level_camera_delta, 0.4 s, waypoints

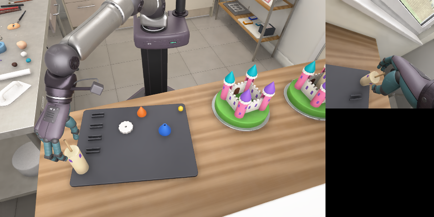R -267 533 324, 0 100 0, -32 0 -95, 53, tips 15 13 125, 24 81 126, 7 81 126, -10 40 66, -21 39 60. Camera 678, -1 76 65, 100 1 0

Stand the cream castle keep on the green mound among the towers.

R501535500500502500499t500500500i500500500m500501500r500500499l500500500
